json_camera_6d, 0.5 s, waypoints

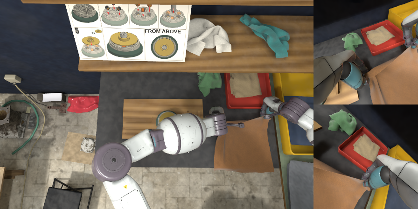R 562 57 1154, 10 57 81, 0 -82 57, 0, tips 19 55 153, 33 64 155, 5 65 155. L 317 104 1138, 26 55 79, 1 82 -57, 0, tips 22 -49 151, 31 -67 154, 6 -64 153. Base. Camera 1209, 0 -26 -97
{"right": {"position": [0.562, 0.057, 1.154], "rotation": [-0.995, 0.063, 0.083, -0.004, -0.818, 0.575], "gripper": 0.000, "thumb": [0.019, 0.055, 0.153], "index": [0.033, 0.064, 0.155], "middle": [0.005, 0.065, 0.155]}, "left": {"position": [0.317, 0.104, 1.138], "rotation": [0.967, -0.151, -0.206, 0.006, 0.819, -0.573], "gripper": 0.000, "thumb": [0.022, -0.049, 0.151], "index": [0.031, -0.067, 0.154], "middle": [0.006, -0.064, 0.153]}, "base": [0.000, 0.000, 0.000]}

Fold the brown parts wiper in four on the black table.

{"right": {"position": [0.561, 0.060, 1.156], "rotation": [-0.995, 0.063, 0.083, -0.003, -0.818, 0.575], "gripper": 0.000, "thumb": [0.023, 0.078, 0.144], "index": [0.029, 0.047, 0.148], "middle": [0.007, 0.057, 0.151]}, "left": {"position": [0.315, 0.094, 1.141], "rotation": [0.967, -0.151, -0.206, 0.006, 0.820, -0.573], "gripper": 0.000, "thumb": [0.024, -0.065, 0.146], "index": [0.030, -0.055, 0.149], "middle": [0.006, -0.061, 0.151]}, "base": [0.000, 0.000, 0.000]}
